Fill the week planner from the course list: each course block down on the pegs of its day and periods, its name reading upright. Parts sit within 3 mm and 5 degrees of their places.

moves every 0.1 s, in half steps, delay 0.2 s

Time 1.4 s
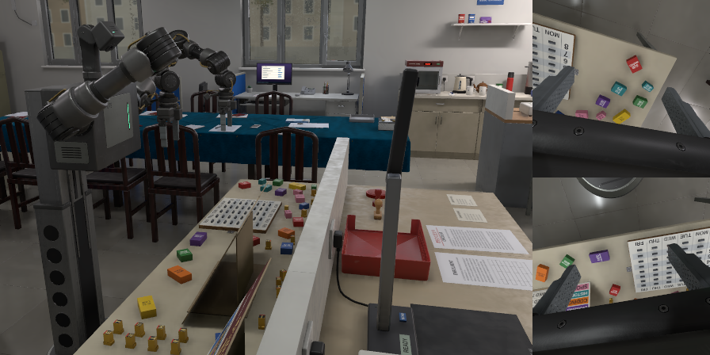C516 R417593673500600500516500599110e425510613 L458600787500600500516500599110e405509812

hold
R500494500 L500494500
R500480500e500482500 L500480500e500482500
R500466500e500466500 L500464500e500464500
R498458500e502456500 L500458498e502456500
R498466498e502464500 L498466498e502464500
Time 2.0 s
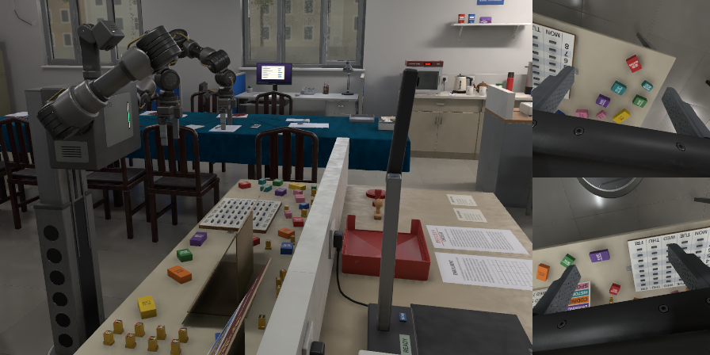C516 R417590673500600500516500599110e424509613 L458597787500600500516500599110e405508812

hold
L500494500
hold
hold
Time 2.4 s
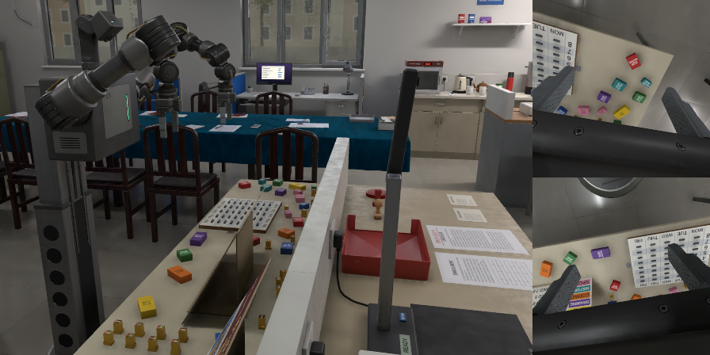C516 R417585673500600500516500599110e425502613 L458592786500600500516500599110e405501812

hold
R498498500
B506500499
B518500498
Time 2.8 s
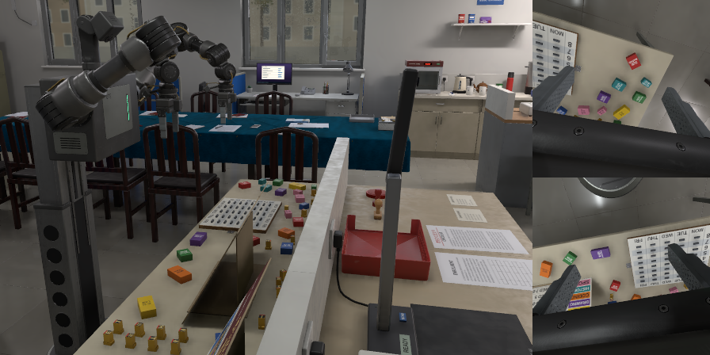C516 R417585673500600500516500599110e425503613 L458592786500600500516500599110e405501812

B533500496
B545500494
B555500493
B561500492
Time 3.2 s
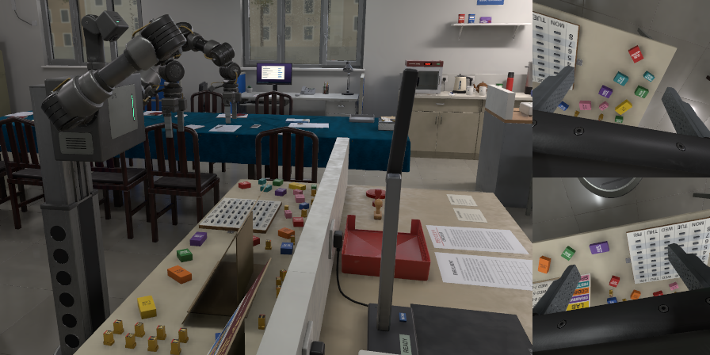C516 R424584671501600500517500599110e431502611 L466591784501600500517500599110e412501811

B564499492
B563499491
B558500493
B550500495
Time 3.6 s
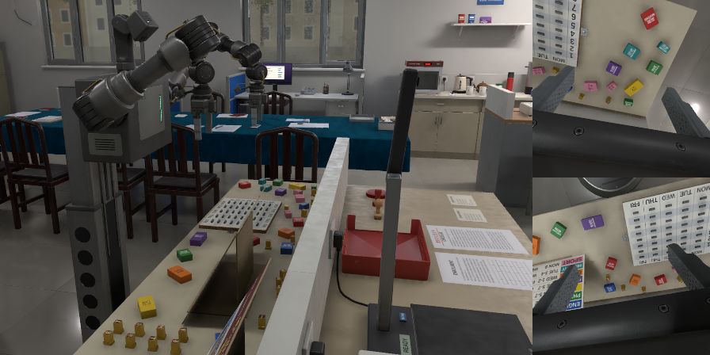C516 R451585665500600500519500598110e454502605 L496592777500600500519500598110e439501805

B540500495
B526500496
B512500499
B503500506
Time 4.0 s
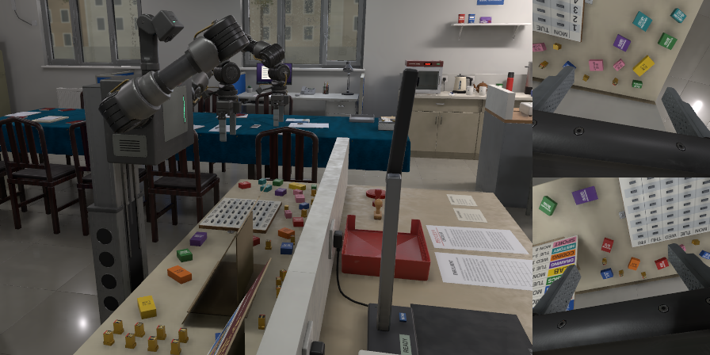C516 R471585659499600500520500598110e474502599 L517592771499600500520500598110e463501799

B499500518
B499500532
L500502504 B500500545
B500500556
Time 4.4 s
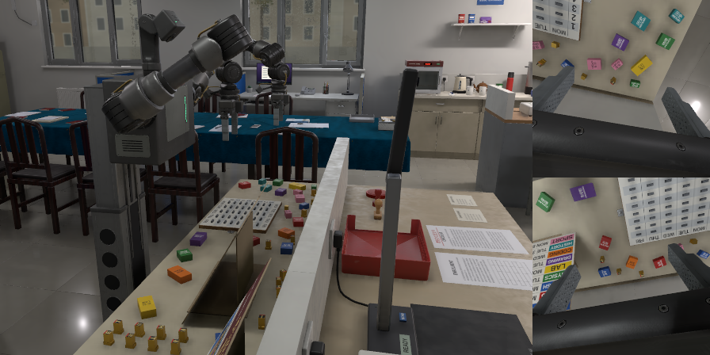C516 R471585661500600500517500598110e478502600 L514591774500600500518500598110e464501800

L500502504 B500500565
R498498502 B500500572
L494498502 B500500577
B500500579
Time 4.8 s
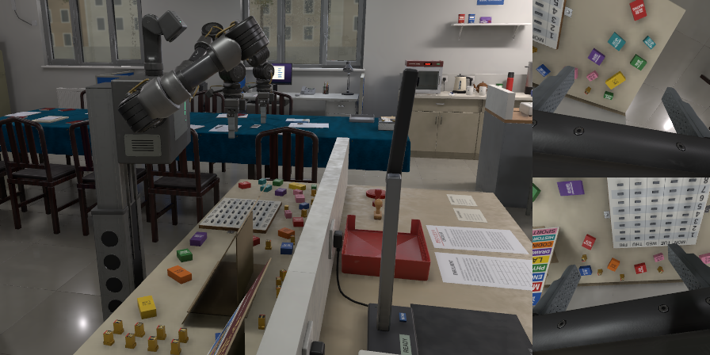C516 R473585675500600500501500600110e488502614 L496592793500600500501500600110e443501809

B500500578
R500500500 B500500575
B500500568
R498500498 B500500561
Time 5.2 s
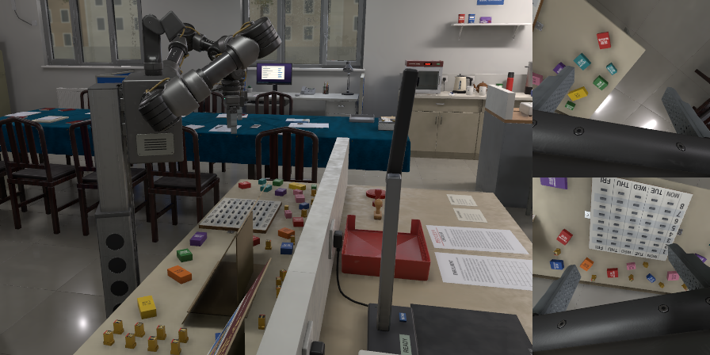C516 R470585693500600500478500598110e499502637 L466592814500600500478500598110e410501817

B500500551
L502498496 B500500539
B500500526
R504500496 B500500512
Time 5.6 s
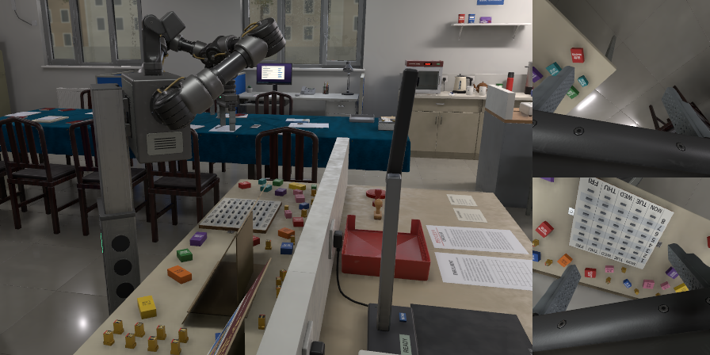C516 R465585706500600500462500592110e503502657 L440592824500600500462500592110e384501818

L506500498
hold
L502498498
hold
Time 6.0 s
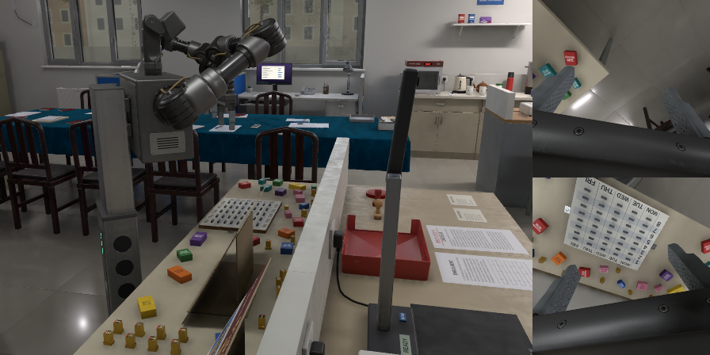C516 R464585708500600500459500591110e504502662 L436592825500600500459500591110e377501817

L498500500
hold
hold
hold
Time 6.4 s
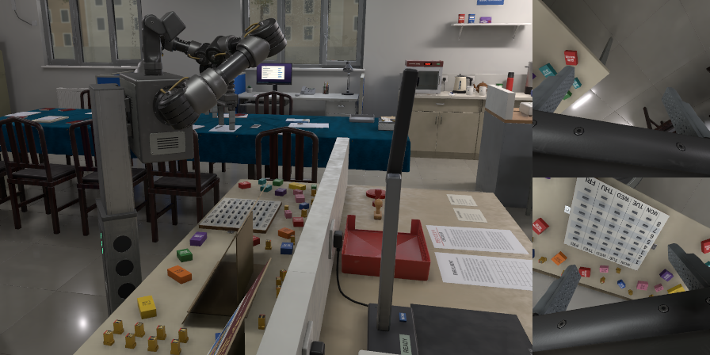C516 R464585708500600500459500591110e504502662 L436592825500600500459500591110e378501817

hold
L498500502
L492502505498500498500
L487506511498502496500
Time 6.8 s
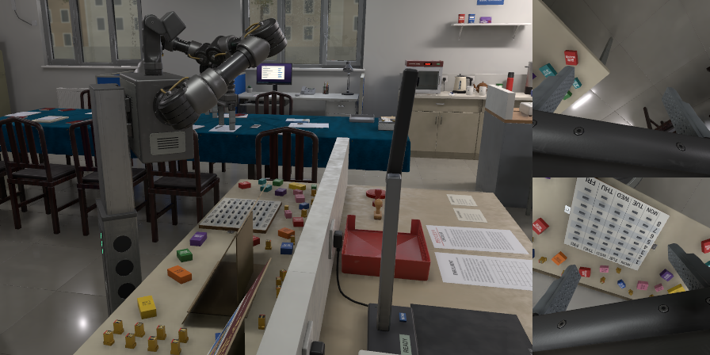C516 R465585708500600500459500591110e504502662 L436592825500600500459500591110e378501817

L481512517496502494500
L475516520497502492500
L470522522495504490500e447534513
L466530522493506488500e443542512
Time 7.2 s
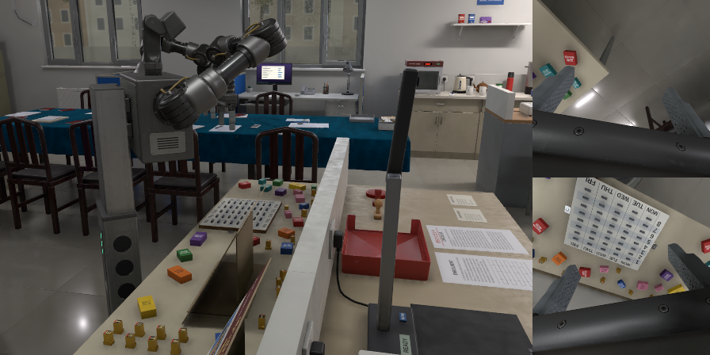C516 R465585708500600500459500591110e504502662 L434593828503600498460503592110e374503819

L467538520493508486500
L469548516491510485500
L473560510489512483500
L480572501487516481500
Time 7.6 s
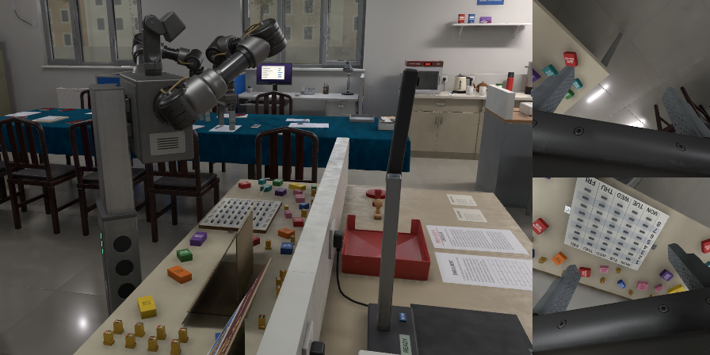C516 R464585708500600500459500591110e504503662 L427600832512599493465511593110e363512821

L491582487487522479500
L506590474487526477500e465614518
L523596459487532477500e483624519
L542600445488536475500e501638518
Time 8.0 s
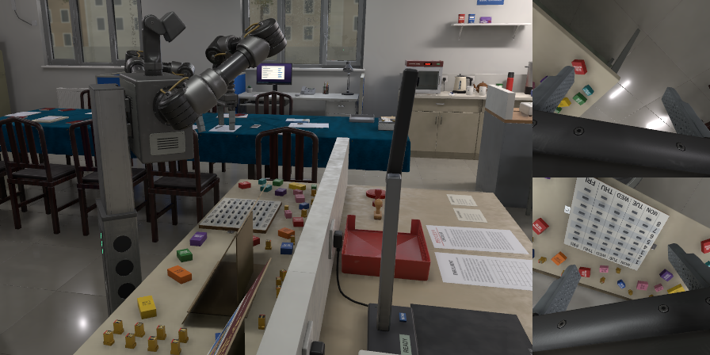C516 R464585708500600500459500591110e504503662 L424614831523596482479523595110e351529825

L561602428490544473500e517638511
L582594411492550469500e541634511
L597586392494556468500e566628508
L610572377496560468500e588620504
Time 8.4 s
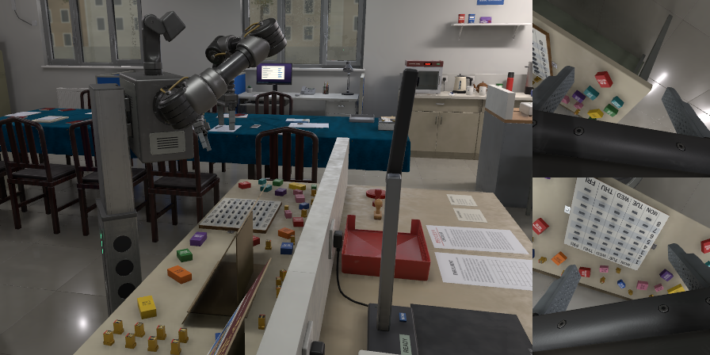C516 R464585708500600500459500591110e504502662 L433634820533588467509532594110e351555829

L619558366500566466500e610606499
L626544354504572462500e633590495
L624528348511576461500e647568490
L616514345515580461500e661546483
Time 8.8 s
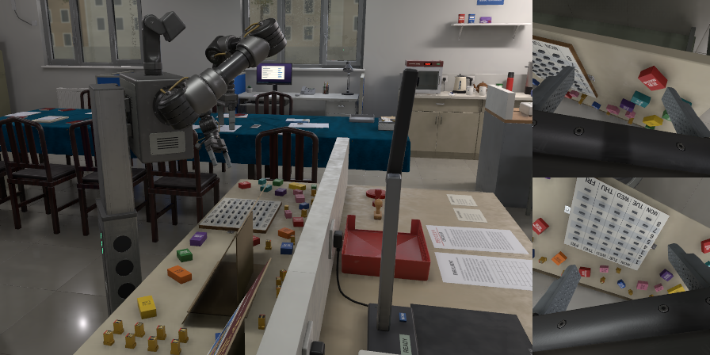C516 R464585708500600500459500591110e504502662 L455648795534580450554527580110e367580829

L606502349519582461500e666522475
L596494356525584460500e669502465
L583490363529584460500e667480457
L570488378533584462500e660460450
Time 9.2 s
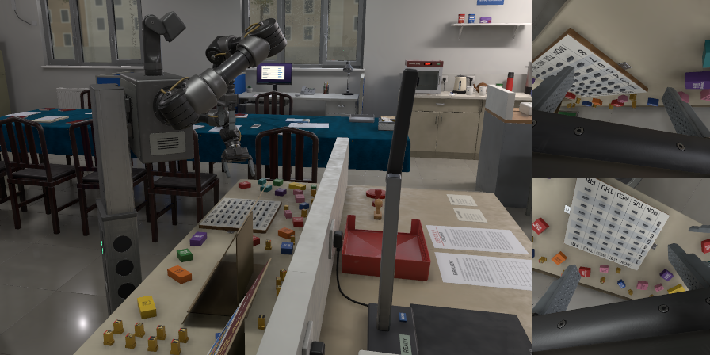C516 R465585708500600500459500591110e504502662 L477651765524577441592501539110e398590826

L559486394537582462500e652444444
L550486411538580464500e638430439
L545486429540578467500e627420432
L542486447542574469500e611414429
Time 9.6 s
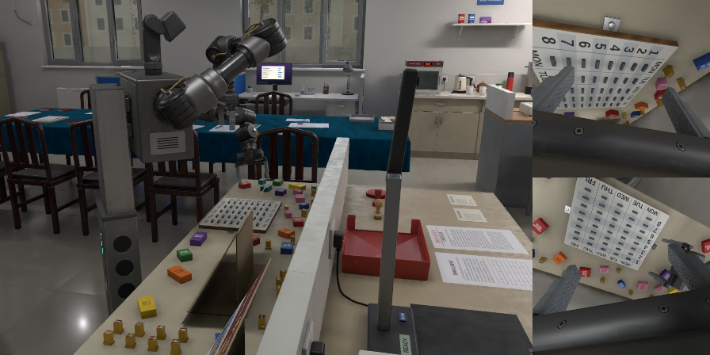C516 R465585708500600500459500591110e504502662 L490648742514585449594473480110e430583816

L536488464542568473500e595418426
L534488478542564475500e581418425
L533486490542558477500e569418426
L532484500539552481500e554424433
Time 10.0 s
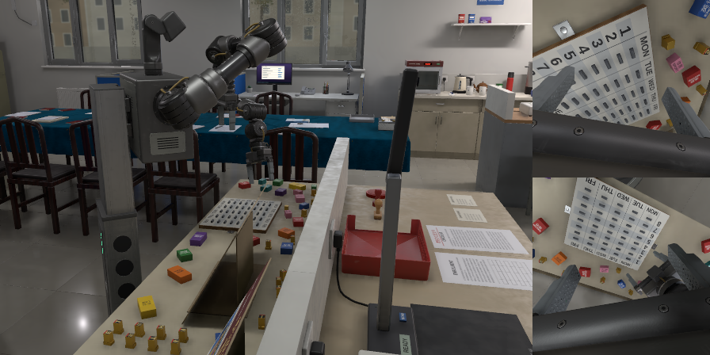C516 R465585708500600500459500591110e504502662 L498646732511594468565469431110e452568802

L530484506537546482500e544428435
L527482510533538486500e534440442
L525482510531532488500e528448446
L519486511525526492500e519460457
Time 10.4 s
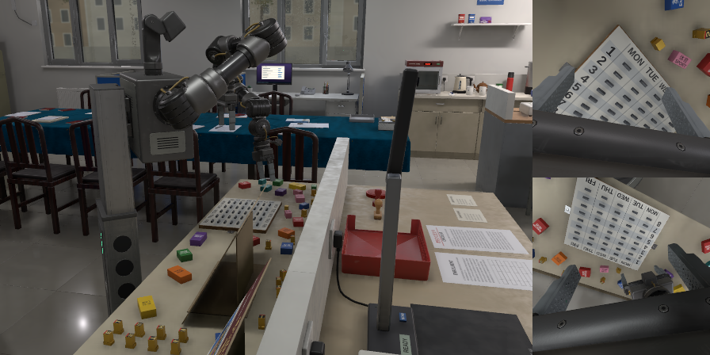C516 R465584708500600500459500591110e504502662 L504643732516598489532484407110e463553789

L517486509518520493500e514468465
L511490509512514495500e507480480
L506494504508508497500e505488486
L502498502
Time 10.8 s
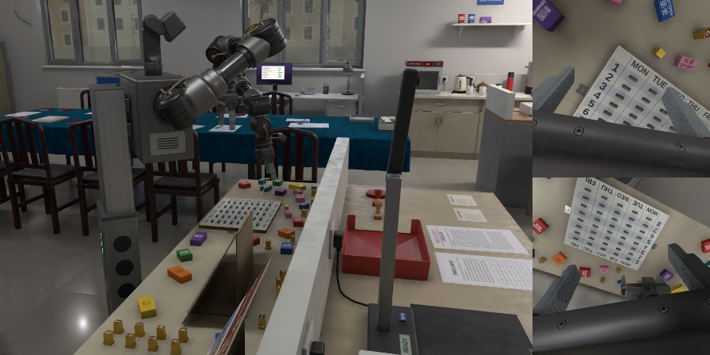C516 R465584708500600500459500591110e504502662 L508640734521598501515498401110e467544780

hold
hold
R505514488500506502460e505498490 L502504494500500500460
R512530475498512504460e513500479 L505506488500500500460
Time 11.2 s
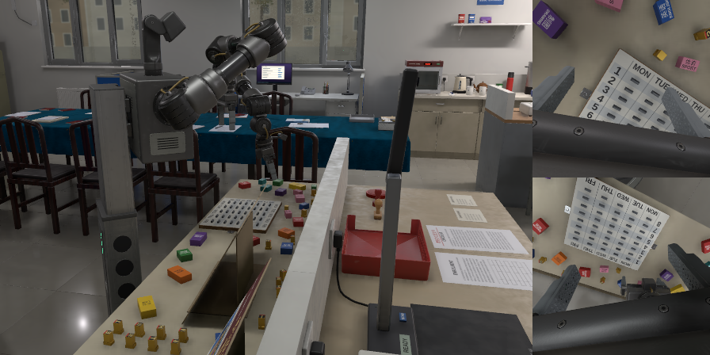C516 R464585708500600500459500591110e504502662 L509640734522597503513500401110e468542778

R523554455498522506460e534522468 L507512480500500500460
R532572438497530508460 L512514473500500500460
R541588427497536510464 L516520467500500500471
R543596419497540512500 L521522461
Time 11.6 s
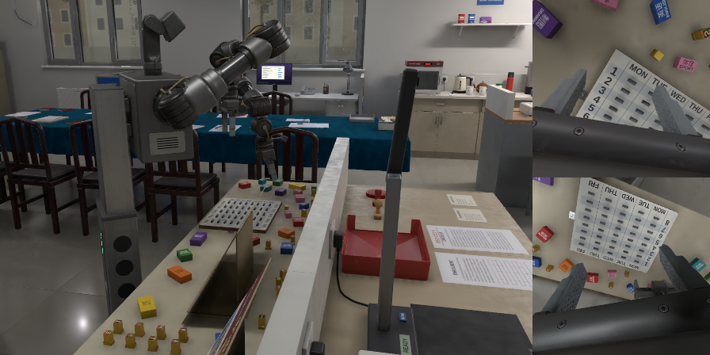C516 R467592702497600499468500595083e507504658 L510642732522597503513500401076e469543777

R544600417499542512500 L521528451
R543600419499542512500 L524530445
R544600417499540510500 L526530442
R544600417499540510500e543598391 L526528442
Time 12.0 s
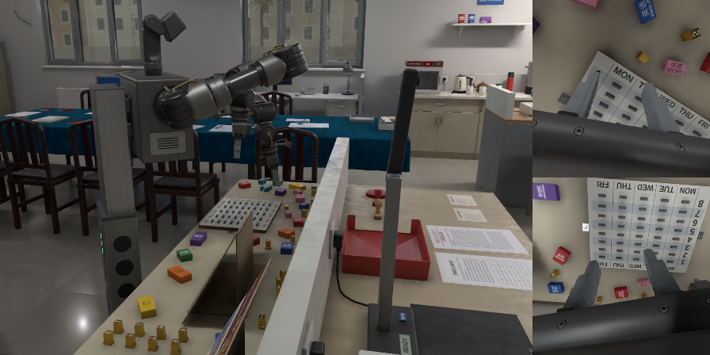C516 R476611687489599500495500600054e521520646 L514646723522597503513500401054e472547769

R542598415501540508500e530594380 L528524442
R538596412502542506500e516594373 L526522442
R532594406502544502500e503590368 L524518445
R528592404500544500500 L519516451
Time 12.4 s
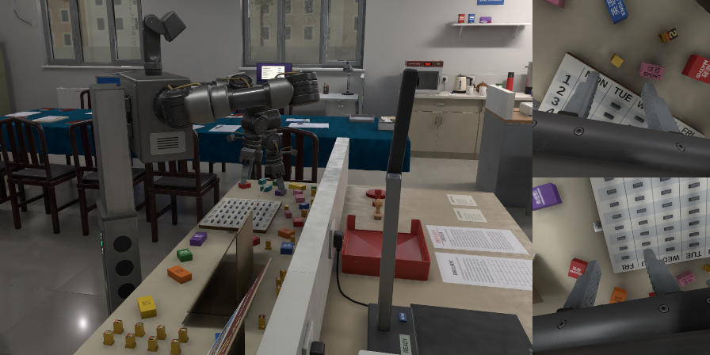C516 R484631670483598504523500597054e530540625 L519652712522597503513500401054e476553757

R521588399498546496500 L517518461
R515584399496546494500 L514522469e500534468
R506570406497542492500 L509524479e499540478
R503556422494534494500 L507522486e499532484
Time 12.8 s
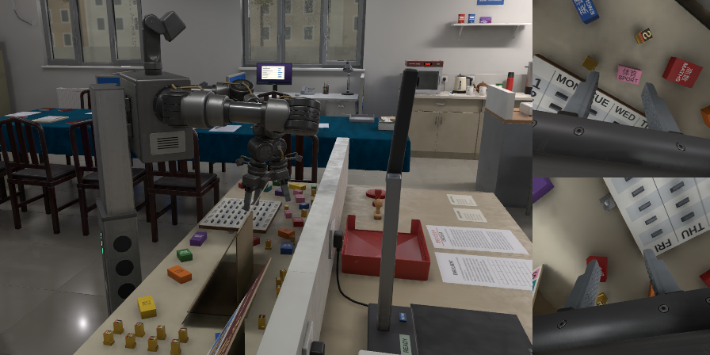C516 R489649651485598509551500586054e529557599 L523656703522597503513500401054e477557746

R500538446496524494500 L505516492e499520490
R498524464496516496500 L502512496e498516494
R497510482498508498500e487514481
hold
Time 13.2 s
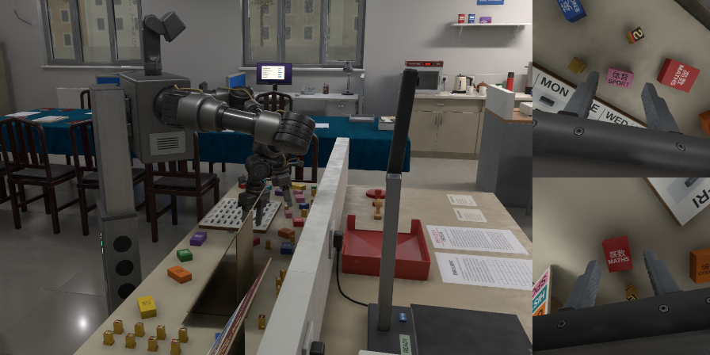C516 R489659637491599509568500573054e522566581 L524660700522597503513500401054e477564742

hold
hold
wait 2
L498510502
L498520502500502500500
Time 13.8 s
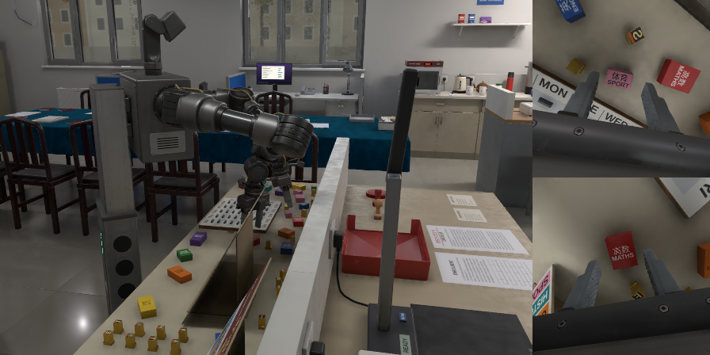C516 R489660635491599508570500571054e520568579 L524660700522597503513500401054e477565742

L500532502e496530500
R500500500 L500536500e494540498
L500536500e494540496
L500530502
